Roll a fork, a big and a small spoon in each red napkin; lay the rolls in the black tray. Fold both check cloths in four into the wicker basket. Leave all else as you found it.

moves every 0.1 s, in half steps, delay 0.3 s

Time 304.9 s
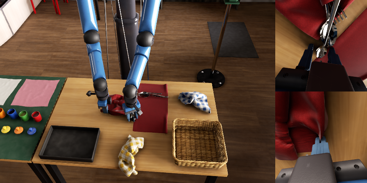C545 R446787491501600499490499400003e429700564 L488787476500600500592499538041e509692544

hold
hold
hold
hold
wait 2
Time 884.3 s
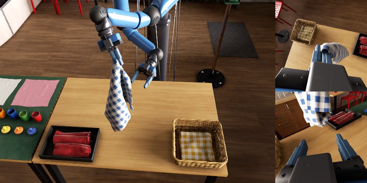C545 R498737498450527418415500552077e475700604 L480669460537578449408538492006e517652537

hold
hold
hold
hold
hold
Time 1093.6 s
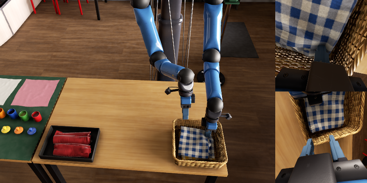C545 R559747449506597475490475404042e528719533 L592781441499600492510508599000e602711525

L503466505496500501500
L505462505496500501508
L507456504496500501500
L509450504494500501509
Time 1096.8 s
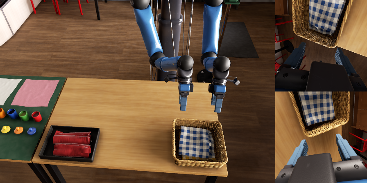C545 R555737456496589455491455411076e528728543 L597737453495589455509545589080e606731544

R480484527486500501503 L496484526486500501504
R478484528486502501500 L494484528486500501500
R476484528486500501503 L494484528486500501500
R476484530486500501500 L492484529486500501500
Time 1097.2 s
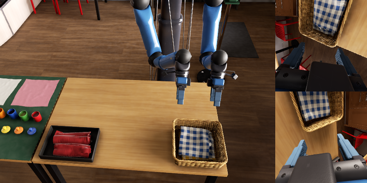C545 R551732463494583444493444418085e525734552 L596732458494583444508556582087e606736553

R475486533485500499503 L493486530486500501505
R471488534485500499500 L493486532486500501500
R471488532486500501500 L491488533486500501500
R474488531488500501500 L491490529488500501500
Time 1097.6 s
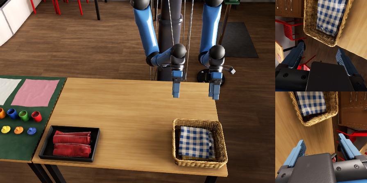C545 R546729469493577436493436424088e522738558 L595729464493577436507564576087e606739559

R476492528490500500503 L494492526490500500500
R480494521492500500500 L494494520492500500500
R487496513494500501500 L497496513494500501500
R493498506 L499498506
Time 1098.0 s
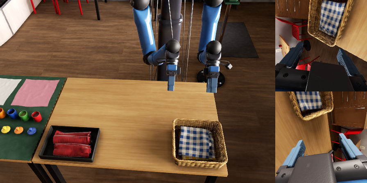C545 R540726476493570428493428431091e517742567 L593726471493570429507572569092e606743568

hold
hold
hold
hold
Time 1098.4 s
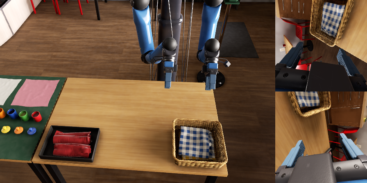C545 R537725480493566425494425434094e515744572 L593725474492566425506575566092e607744573

hold
hold
hold
hold
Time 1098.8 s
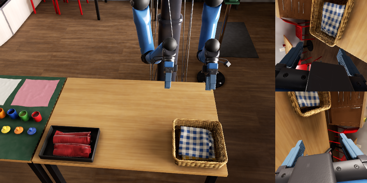C545 R537725479492566425494425434094e515744572 L593726474492566426506575566092e607744573

hold
hold
hold
hold
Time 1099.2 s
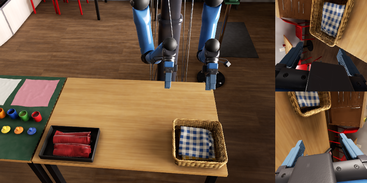C545 R537725479492566425494425434094e515744572 L593726474492566426506575566092e607744573

hold
hold
hold
hold
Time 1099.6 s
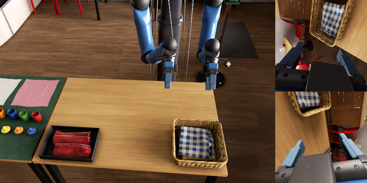C545 R537725479492566425494425434094e515744572 L593726474492566426506575566092e607744573

done
